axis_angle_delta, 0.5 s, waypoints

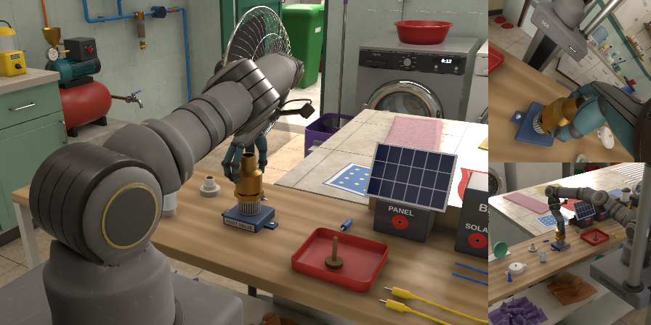R 513 95 109, -1 0 -100, -94 35 1, 54, tips 13 6 104, 17 73 106, 3 72 106. Base. Camera -226 -348 494, 79 48 -39, 51 -86 -2

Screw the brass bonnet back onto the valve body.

position: 0.0 -0.1 0.1; rotation: -0.01 -0.01 -1.00 31.9; gripper: 3.4; thumb: 0.1 2.4 -0.3; index: 0.0 -1.5 -0.1; middle: 0.0 -1.0 -0.2
base: 0.0 0.0 0.0
